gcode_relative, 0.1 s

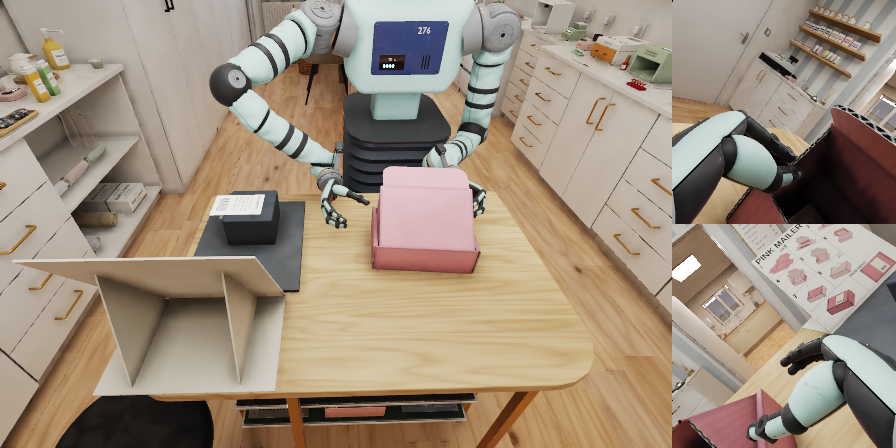R 467 -160 94, 67 74 -8, 73 -67 -10, 67, tips 13 0 105, 18 80 106, 3 79 106. L 461 97 85, 90 -42 -14, -43 -90 0, 0, tips 13 -32 104, 18 -43 106, 4 -44 105. Base. Camera 1079 -216 565, -77 2 -64, 3 100 0

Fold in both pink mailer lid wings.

T1 G91 G1 X7.1 Y-2.5 Z3.9 A0.6 B3.7 C5.0 S79.3
T1 M100 (index) -0.1 2.7 -0.2
